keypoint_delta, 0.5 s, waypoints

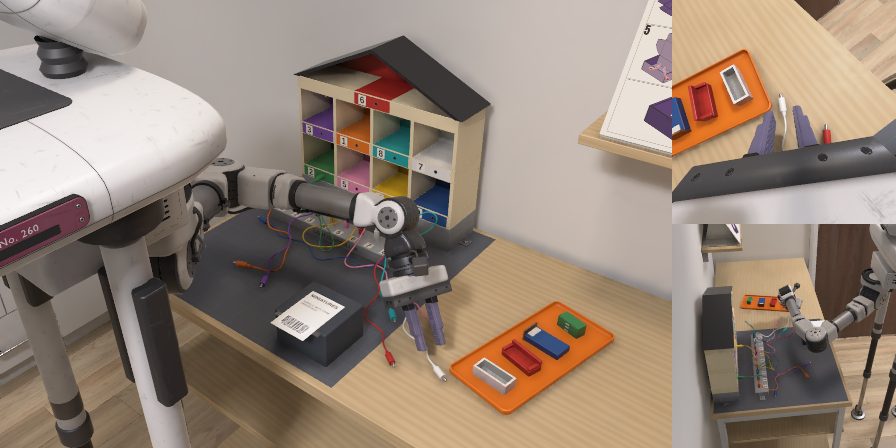R 148 809 900, 24 80 -55, -91 0 -40, 26. Base. Camera 865, -1 53 85, 100 2 0

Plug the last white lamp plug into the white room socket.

R504545497500487483511487488 B500500500
